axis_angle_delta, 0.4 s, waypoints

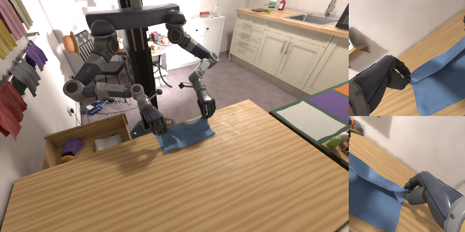R 556 -94 859, 46 13 -88, 88 9 47, 0, tips 16 43 123, 21 57 125, 4 56 125, -12 52 122, -28 53 109. L 558 143 860, 46 -14 -88, -87 10 -48, 0, tips 15 -43 122, 20 -56 124, 4 -58 124, -13 -54 122, -28 -56 109. Base. Camera 1077 -262 1449, -68 30 -67, 43 90 -3

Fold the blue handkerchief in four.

right position: -2.9 0.0 -2.6; rotation: -0.65 -0.35 -0.67 2.9; thumb: 0.0 0.6 -0.2; index: -0.1 -0.5 -0.2; middle: 0.0 -0.2 -0.1; ring: 0.0 0.0 0.0; little: 0.0 0.0 0.0
left position: -2.9 0.1 -2.7; rotation: 0.67 -0.29 0.69 2.8; thumb: 0.1 -0.3 -0.1; index: 0.0 0.3 -0.1; middle: 0.0 0.0 0.0; ring: 0.0 0.0 0.0; little: 0.0 0.0 0.0
base: 0.0 0.0 0.0
